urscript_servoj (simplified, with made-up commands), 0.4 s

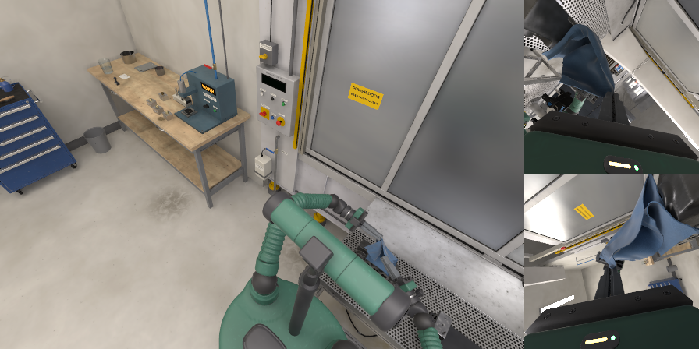R joints 86 88 82 121 30 37 -24, 495 -128 340, 40 89 21, -4 24 -97, 1. L joints 30 45 45 87 60 67 7, 552 -59 380, 0 -99 -13, 56 -11 82, 2. Torso joints 628. Base. Camera -260 -112 1442, 50 48 -72, 69 -72 -1
right: servoj([1.4996, 1.5349, 1.4232, 2.1040, 0.5279, 0.6496, -0.4208])
right: rq_move(252)
left: servoj([0.5262, 0.7786, 0.7867, 1.5217, 1.0453, 1.1641, 0.1196])
left: rq_move(249)
set_torso([0.628])
set_base([0.000, 0.000, 0.0000])

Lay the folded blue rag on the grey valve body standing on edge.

right: servoj([1.5630, 1.5639, 1.4307, 2.1656, 0.5287, 0.6017, -0.4629])
right: rq_move(161)
left: servoj([0.5280, 0.7763, 0.7874, 1.5244, 1.0470, 1.1629, 0.1186])
left: rq_move(255)
